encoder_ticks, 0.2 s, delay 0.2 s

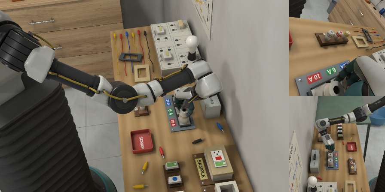R joints 34 37 53 66 -101 -102, 443 -448 67, 1 0 -100, 8 100 0, 17, tips 17 25 124, 16 69 125, 7 45 63, -10 42 56, -22 41 51. Torso joints 423. Base. Camera -320 -1013 1093, 50 51 -70, 66 -74 -7
2440,2466,2650,2798,894,887,17,17,25,124,16,69,125,7,45,63,-10,42,56,-22,41,51,423,0,0,2048

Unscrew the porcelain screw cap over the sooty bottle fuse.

2260,2541,2869,2905,1109,1238,22,17,21,124,17,73,126,7,45,63,-11,43,56,-21,41,52,423,0,0,2048
